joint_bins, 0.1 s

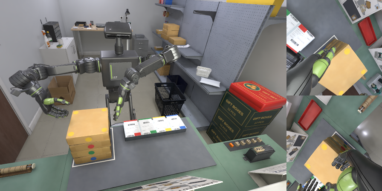R joints 92 74 -72 88 -59 87 -74, 474 -317 1129, 8 95 -29, 21 -30 -93, 45, tips 15 17 124, 21 77 125, 4 77 125, -13 78 121, -28 80 110. L joints 124 16 -115 97 -55 37 -26, 468 -126 1116, 6 -95 -31, -20 -31 93, 27, tips 59 -102 75, 27 -141 100, 4 -147 108, -17 -139 104, -39 -118 91. Torso joints 417. Base. Camera 1087 -100 1612, -79 23 -57, 24 97 6

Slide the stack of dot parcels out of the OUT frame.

128 128 128 128 128 128 128 121 129 128 128 128 129 128 128 128 128 128 128 128 128 128 128 128 128 128 128 128 128 128 77 128 128 128 128 128 128 128 128 128 128 126 127 128 127 127 128 128 128 128
